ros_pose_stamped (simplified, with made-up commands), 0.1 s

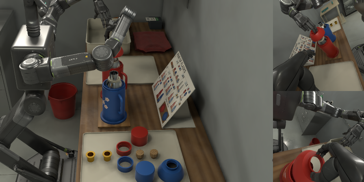R 397 121 371, 0 0 -100, -64 77 0, 51, tips 15 14 124, 24 80 125, 6 80 125, -10 43 56, -22 42 51. L 326 406 370, 0 0 -100, -42 91 0, 96, tips 15 30 112, 21 -123 113, 4 -123 114, -12 -124 110, -29 -119 90. Base. Camera 341 -1526 1181, 10 82 -57, 99 -10 4
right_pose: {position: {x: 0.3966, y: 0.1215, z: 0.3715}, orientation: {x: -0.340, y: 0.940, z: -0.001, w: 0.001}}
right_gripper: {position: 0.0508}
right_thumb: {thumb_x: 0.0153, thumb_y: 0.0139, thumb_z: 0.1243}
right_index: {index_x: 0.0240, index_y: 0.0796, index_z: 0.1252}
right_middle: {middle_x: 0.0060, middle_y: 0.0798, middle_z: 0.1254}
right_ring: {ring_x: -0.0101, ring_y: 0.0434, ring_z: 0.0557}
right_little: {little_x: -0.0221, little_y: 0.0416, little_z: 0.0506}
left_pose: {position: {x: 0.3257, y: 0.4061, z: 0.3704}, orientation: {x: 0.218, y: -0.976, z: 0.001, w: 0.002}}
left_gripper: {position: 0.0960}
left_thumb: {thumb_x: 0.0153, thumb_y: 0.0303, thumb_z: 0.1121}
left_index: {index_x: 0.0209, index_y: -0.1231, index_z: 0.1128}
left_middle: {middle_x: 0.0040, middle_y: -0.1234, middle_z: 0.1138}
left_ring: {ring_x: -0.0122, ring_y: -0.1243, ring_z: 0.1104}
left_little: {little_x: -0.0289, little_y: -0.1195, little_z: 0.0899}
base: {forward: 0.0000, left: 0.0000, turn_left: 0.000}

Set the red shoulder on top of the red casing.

right_pose: {position: {x: 0.3976, y: 0.1207, z: 0.3435}, orientation: {x: -0.340, y: 0.940, z: -0.002, w: 0.004}}
right_gripper: {position: 0.0359}
right_thumb: {thumb_x: 0.0170, thumb_y: 0.0360, thumb_z: 0.1204}
right_index: {index_x: 0.0227, index_y: 0.0664, index_z: 0.1233}
right_middle: {middle_x: 0.0064, middle_y: 0.0682, middle_z: 0.1223}
right_ring: {ring_x: -0.0102, ring_y: 0.0436, ring_z: 0.0556}
right_little: {little_x: -0.0214, little_y: 0.0417, little_z: 0.0514}
left_pose: {position: {x: 0.3259, y: 0.4056, z: 0.3704}, orientation: {x: 0.218, y: -0.976, z: 0.001, w: 0.001}}
left_thumb: {thumb_x: 0.0150, thumb_y: 0.0310, thumb_z: 0.1124}
left_index: {index_x: 0.0210, index_y: -0.1229, index_z: 0.1129}
left_middle: {middle_x: 0.0040, middle_y: -0.1234, middle_z: 0.1139}
left_ring: {ring_x: -0.0122, ring_y: -0.1244, ring_z: 0.1104}
left_little: {little_x: -0.0292, little_y: -0.1201, little_z: 0.0892}
